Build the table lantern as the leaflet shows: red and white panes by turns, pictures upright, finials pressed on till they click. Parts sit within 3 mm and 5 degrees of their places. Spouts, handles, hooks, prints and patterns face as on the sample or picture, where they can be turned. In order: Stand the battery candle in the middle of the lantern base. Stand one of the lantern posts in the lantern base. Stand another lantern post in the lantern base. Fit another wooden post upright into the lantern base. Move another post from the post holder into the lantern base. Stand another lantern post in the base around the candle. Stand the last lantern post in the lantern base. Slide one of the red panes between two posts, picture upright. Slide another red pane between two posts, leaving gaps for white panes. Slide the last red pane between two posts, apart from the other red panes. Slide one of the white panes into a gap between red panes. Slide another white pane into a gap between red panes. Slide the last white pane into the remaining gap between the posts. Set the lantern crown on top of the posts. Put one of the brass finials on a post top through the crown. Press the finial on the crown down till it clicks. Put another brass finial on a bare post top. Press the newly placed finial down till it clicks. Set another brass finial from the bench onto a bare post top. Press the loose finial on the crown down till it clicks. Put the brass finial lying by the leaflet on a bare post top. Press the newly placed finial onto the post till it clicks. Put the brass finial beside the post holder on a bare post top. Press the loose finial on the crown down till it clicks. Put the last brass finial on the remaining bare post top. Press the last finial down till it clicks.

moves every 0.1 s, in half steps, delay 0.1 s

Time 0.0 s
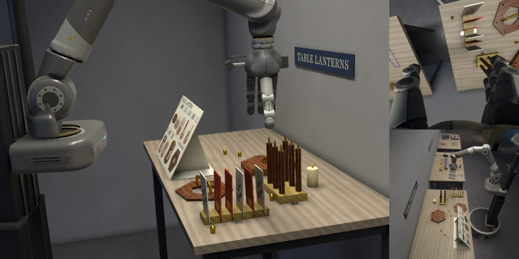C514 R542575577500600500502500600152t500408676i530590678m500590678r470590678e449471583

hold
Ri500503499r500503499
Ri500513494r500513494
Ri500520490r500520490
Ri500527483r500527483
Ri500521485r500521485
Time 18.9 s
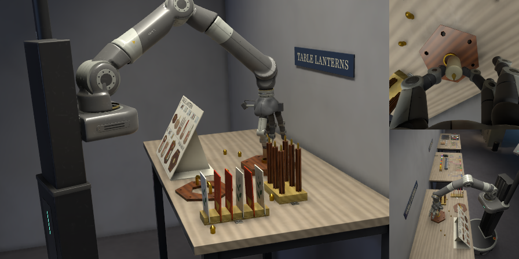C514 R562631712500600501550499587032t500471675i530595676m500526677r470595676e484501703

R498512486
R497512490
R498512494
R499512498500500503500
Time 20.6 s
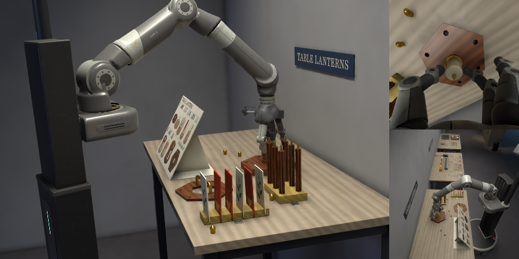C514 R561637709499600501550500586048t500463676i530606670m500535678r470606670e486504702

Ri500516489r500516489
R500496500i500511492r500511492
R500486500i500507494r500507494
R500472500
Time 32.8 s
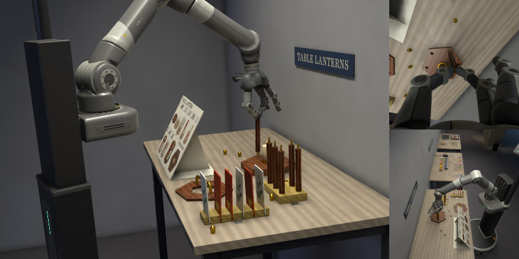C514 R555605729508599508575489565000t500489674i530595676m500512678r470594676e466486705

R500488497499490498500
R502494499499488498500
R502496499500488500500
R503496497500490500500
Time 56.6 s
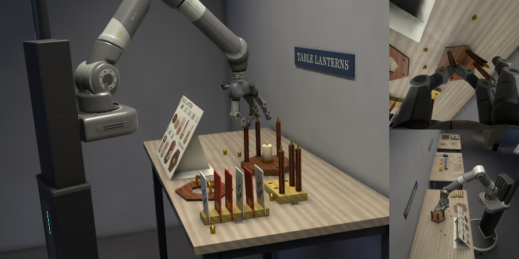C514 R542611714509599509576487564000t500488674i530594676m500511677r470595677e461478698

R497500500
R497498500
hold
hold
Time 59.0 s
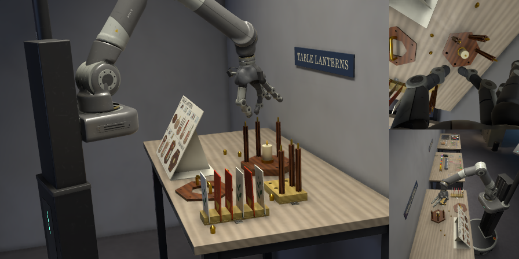C514 R549596694508599508575488565017t500478676i530625657m500519678r470623659e461474688

R544496394
R544496394500498500500
R541496397
R541496397499498498500
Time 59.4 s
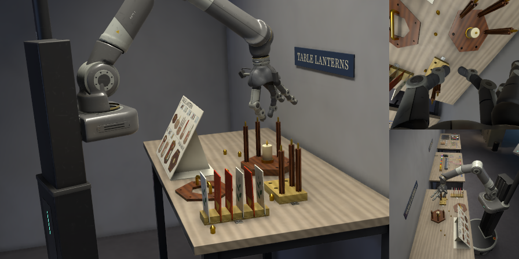C514 R559595671508599509575488566017t500478676i530625657m500519678r470622659e469476679

R542498396
R542500396499498498500e541526465
R541506400e544530465
R533520419e541530468
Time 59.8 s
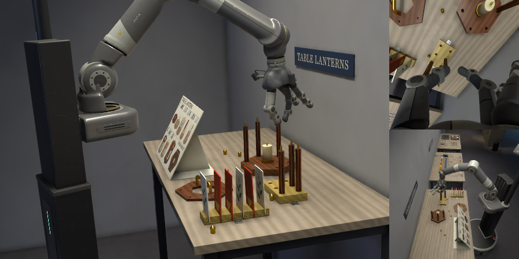C514 R568596648508599508573488567017t500478676i530625657m500519678r470622659e479482671

R524534442
R512536471
R503528492
R498514501
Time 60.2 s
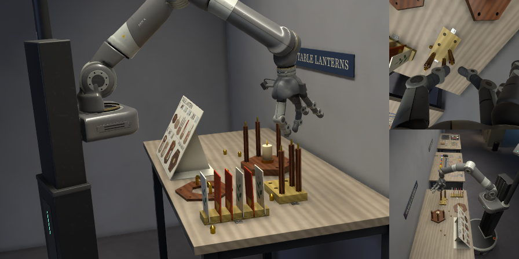C514 R571603640508599508573488567017t500478676i530625657m500519678r470622659e485487667

R498504501
hold
hold
R500500500500498500500
R500500500
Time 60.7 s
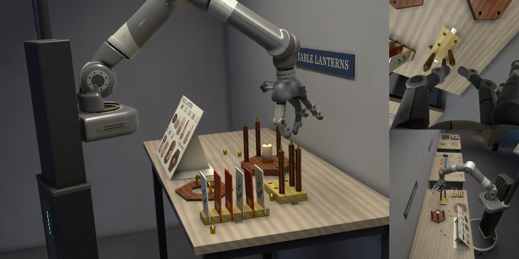C514 R571603640509599508573488567017t500478676i530625657m500519678r470622659e485487667

hold
hold
R500514500500502500500
R500530500
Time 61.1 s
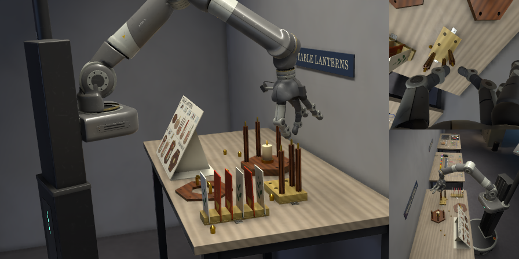C514 R571604640509599508573488567017t500478676i530625657m500519678r470622659e485488667

R500536500500502500500
R500530500
R500518500
hold
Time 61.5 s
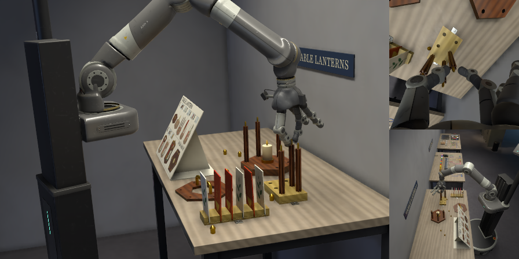C514 R571611640509599508574488566017t500478676i530625657m500519678r470622659e488490667

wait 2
Rt500505500m500496500r500502498
hold
Rt500505500m500496500
Rt500505500m500496500
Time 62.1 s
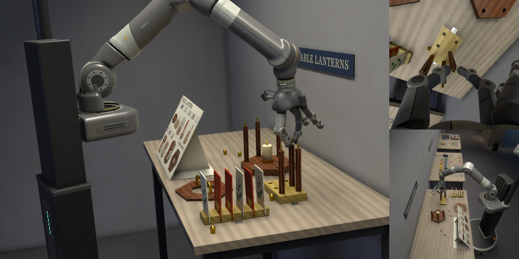C514 R571611640509599508574488566010t500482676i530625657m500516678r470622660e488490667

Rt500505500m500496500
Rt500505500m500496500
Rt500501500m500499500
Rt500505497i500497503m500491496r500502498
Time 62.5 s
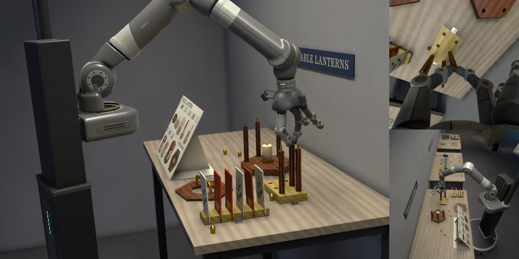C514 R571611640509599508574488566004t500486676i530625657m500513678r470621660e488490667

Rt500511495i500493506m500482492r500498502
Rt500515493i500493506m500477489r500494505
R498492501i500492506r500492506
R498482501i500492506r500492506
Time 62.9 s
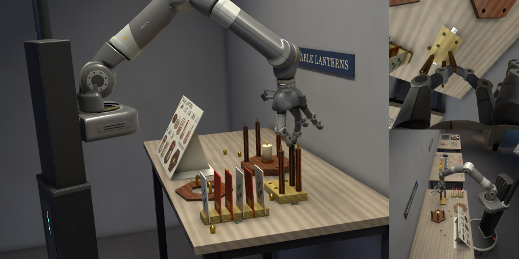C514 R571611640509599508574488566001t500487675i530618662m500511677r470617663e487490667

R498466501t500510496i500492506m500485494r500493505
R501448504t500506498i500492505m500491497r500493505
R505444525i500492505
R508454556500498500500i500492505m500490496r500497502
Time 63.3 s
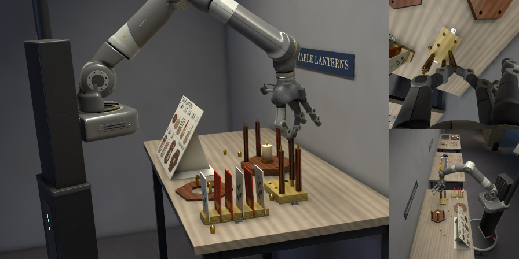C514 R571602641509599508574488566002t500487676i530608670m500512678r470608670e483486668

R510470583500496500500t500507497i500492505m500489495r500500499
R515482600500496500500t500509496i500494503m500486494e491500545
R517490606500496500500t500507497i500497501m500489495e495508549
R517494609500494500500i500498501m500490496e498510547
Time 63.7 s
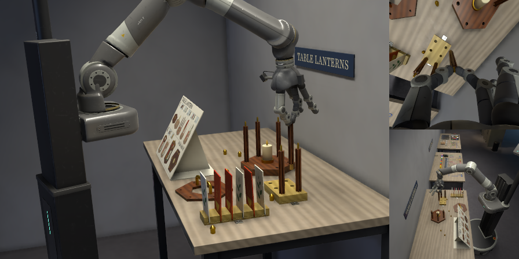C514 R574596660509599508572488568001t500487676i530599675m500512678r470603674e481485677

R515494610500494500500i500497501e499512545
R515496610501494502500
R517500609
R517502609502496499500i500498501
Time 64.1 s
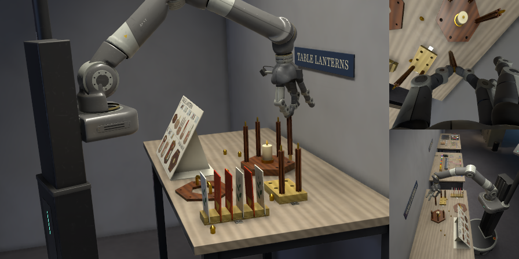C514 R578595684508599509569488571001t500487676i530596676m500512678r470602674e481489686

R514514596502494499500m500489495
R511528575m500490496
R508536546t500508497m500488495
R503532519t500506498m500490496
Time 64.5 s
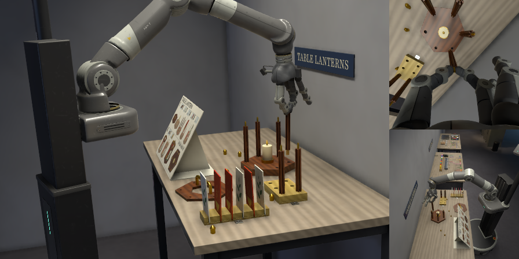C514 R581599704508599509567488573001t500487676i530595677m500512678r470602674e484495693

R500520503t500508497m500488495
R499508498t500507497m500490496
hold
hold
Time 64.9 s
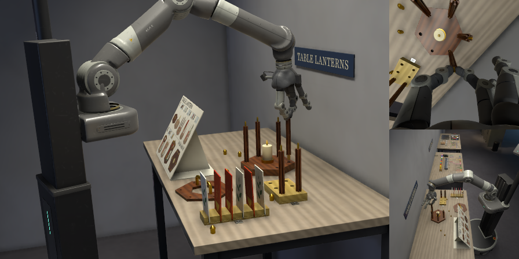C514 R581603705508599510567488573002t500487676i530594677m500512678r470602674e484496693

hold
hold
hold
R500500500
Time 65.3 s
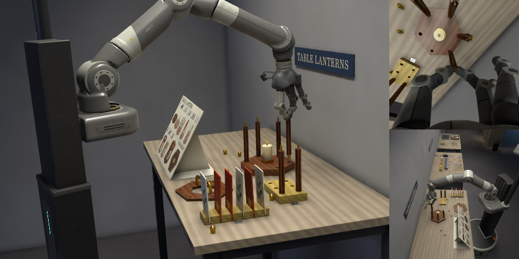C514 R581603705508599510567487573001t500487676i530594677m500512678r470602674e484496693

hold
hold
R500506500497500503500t500508497m500488495
R500512500494500502500
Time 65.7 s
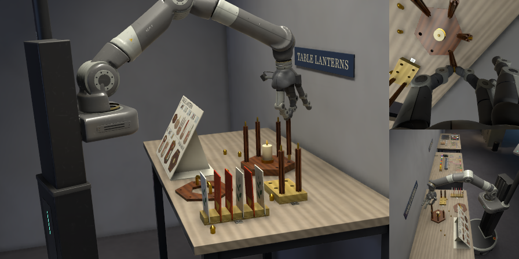C514 R581603705508599509567488573001t500487676i530594677m500512678r470602674e485496694

R500516500m500487495
R500516500
R499524498
R500538500t500510496m500484493
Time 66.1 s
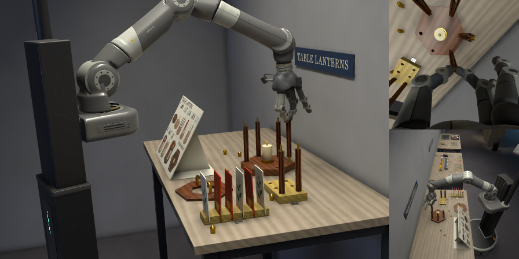C514 R581606704507599507567490573001t500487676i530594677m500512678r470602674e486498695

R498552501t500512495m500482492
R497564500t500513494m500479491
Rt500514494m500476490
R494558500t500514494m500472489
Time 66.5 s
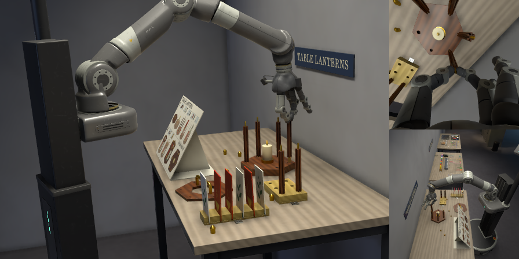C514 R582607705510599508567487573001t500490673i530594677m500514676r470602674e486498694

R494546500t500514494m500470488
R494536500
R496534501
hold
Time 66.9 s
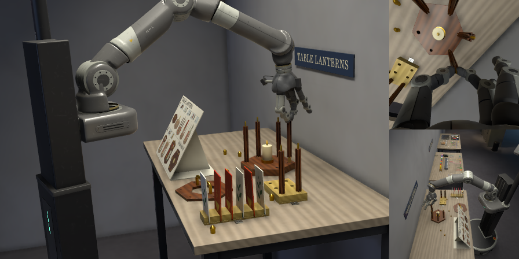C514 R581607705509599508567488573000t500490673i530594677m500514676r470602674e486498694

R496534498
hold
hold
R497526500
R497516500e505510509
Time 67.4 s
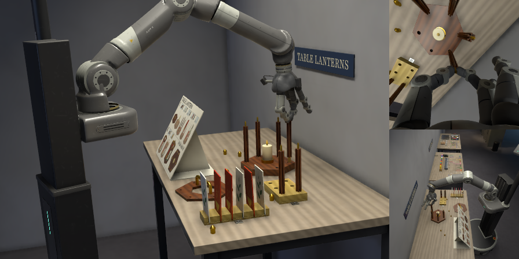C514 R581606705509599508567488573000t500490674i530594677m500514676r470602674e486498694

R499504498e502506509
R499492498
R496488498500500500500
R496486498500500497500t500515493m500476489
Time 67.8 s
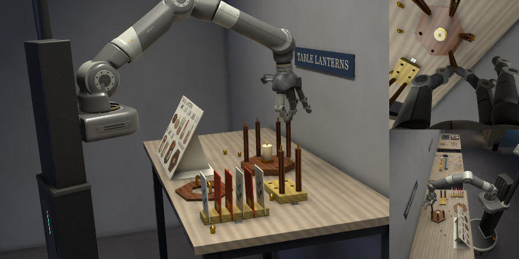C514 R581605705508599508567489573000t500488675i530594677m500512677r470602674e485497695

Rt500510496i500499500m500485494r500505497
Rt500507497m500488495
Rr500505497
Rt500508497i500501500m500488495r500504497
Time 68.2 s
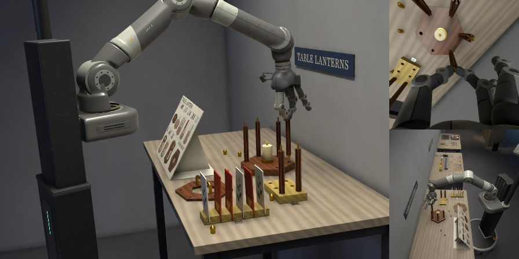C514 R580604705508599508567489573001t500488675i530593677m500512677r470605673e484496695

hold
hold
hold
hold
R499504498
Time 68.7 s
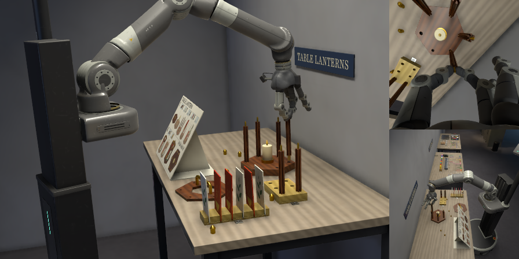C514 R580604704508599508567489573001t500488675i530594677m500512677r470602674e484496695

R499506498
R499508498
R500508500
R500512500
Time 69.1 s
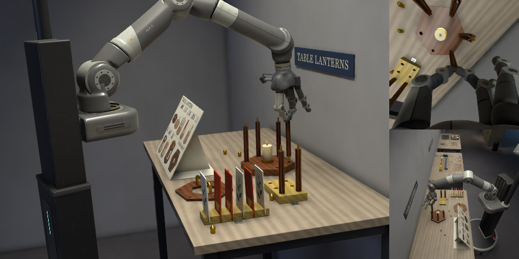C514 R580605704508599507567489573001t500488675i530594677m500512677r470602674e484496695

R501516502500502500500
R501524502
R500536503498502501500t500509496m500487495
R500548503t500511495m500483493r500506496
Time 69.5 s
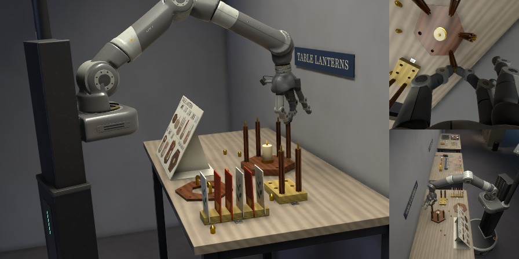C514 R581607704509599507568488572001t500488675i530594677m500513677r470602674e485498695

R498554501t500511495m500480492
R497552500t500513495m500477491
Rt500514494m500474489
R496526501t500516493m500471487
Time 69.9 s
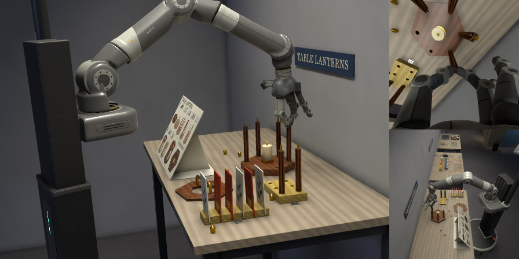C514 R581611704510599507568488572000t500489674i530594677m500513676r470602674e486499696

R493510501
R496504501
R498500501
R498500501
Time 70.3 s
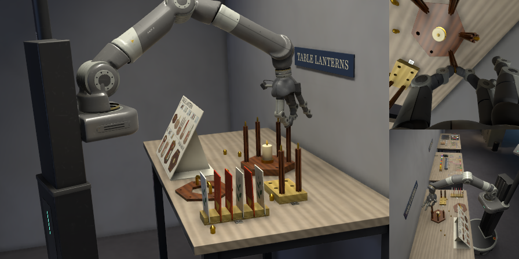C514 R581611704509599507568489572000t500489675i530594677m500512677r470603674e486499696

hold
Rt500515493m500475488
Rt500510496i500499500m500483493r500505497
Rt500506498m500490497r500504498
Rt500502499m500496499r500501500
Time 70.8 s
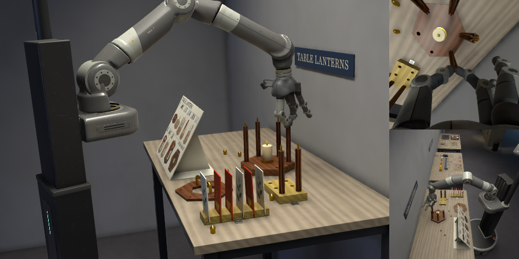C514 R581611705508599507568489572001t500488675i530594677m500512677r470604673e486499696

Rt500499500i500501500m500500499r500498501
Rt500498499m500501499
Rt500497499m500502499
Rt500496500m500503500r500502499
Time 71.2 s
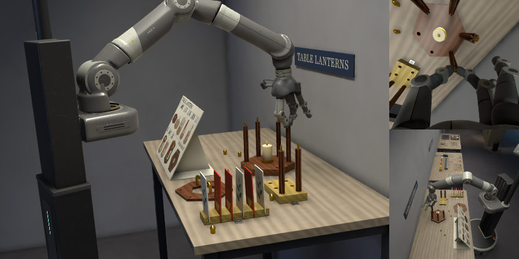C514 R581611705508599507568490572005t500486675i530595677m500514677r470600675e486499696

Rt500492501i500515492m500506501r500508495
Ri500521488m500504501r500514491
Ri500520487r500519487
Ri500513491r500513490
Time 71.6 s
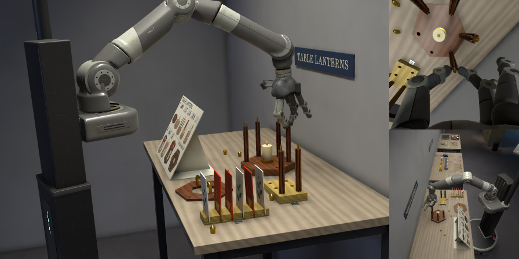C514 R580611705508599507568490572016t500480676i530611668m500519678r470608670e486499696

R500498500i500510492
R500490500i500507494r500505496
R499478498
R499460496i500503497
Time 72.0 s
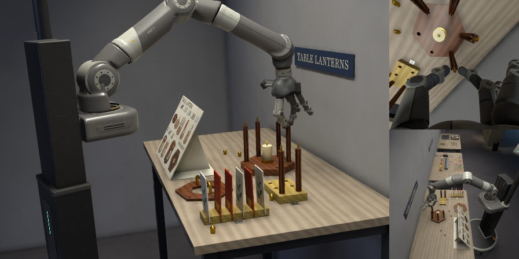C514 R581609705508599507568490572017t500478676i530622659m500519678r470616664e485498695

R497450490r500505496
R491452465i500501499r500505495
R484462438
R481474416500502500500r500505496e484468469
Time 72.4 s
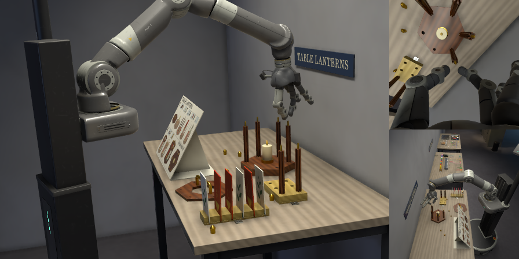C514 R579599699508599507568489572018t500478676i530625657m500519678r470621660e482491691

R476484404e487470466
R474492401501502502500r500504496e490472461
R474496399r500501499
R476496397
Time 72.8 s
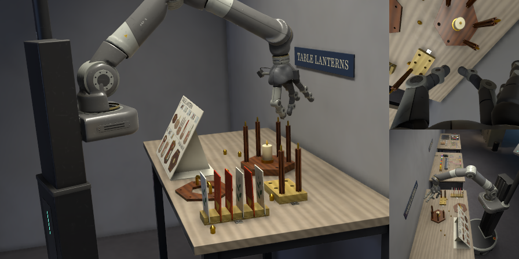C514 R574596679509599507569489571018t500478676i530625657m500519678r470625657e479485683

R476496397500502500500
R474496399
R474496399500502500500
R474496399
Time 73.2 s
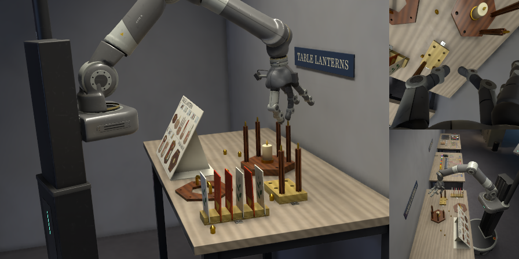C514 R568595656509599508570488571018t500478676i530625657m500519678r470625657e477481673

R474498399501502502500
R475502400
R476510404500502500500
R480524425
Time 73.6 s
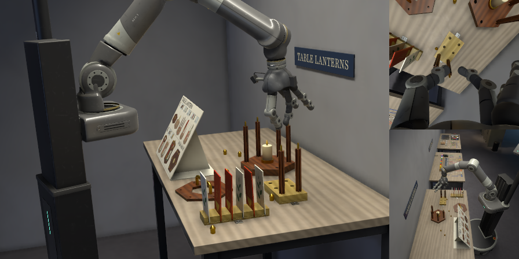C514 R563595634509599509571488570018t500478676i530625657m500519678r470625657e477480663

R486534449e517514483
R493534477
R499526493
R499514498
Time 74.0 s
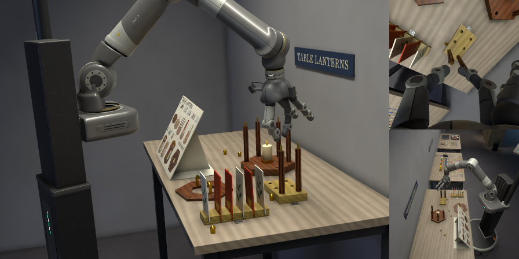C514 R560602624509599509571488569018t500478676i530625657m500519678r470625657e481482660

hold
hold
hold
hold
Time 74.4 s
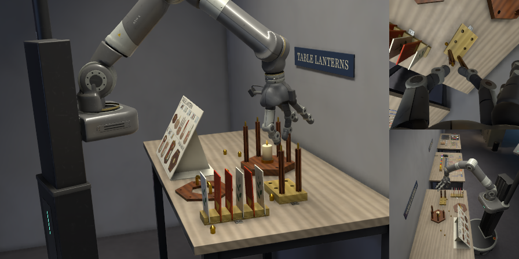C514 R560603624509599508571488569018t500478676i530625657m500519678r470625657e481483660

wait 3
R500506500500502500500
R500514500500506500500
R500526500500506500500
R500532500500506500500
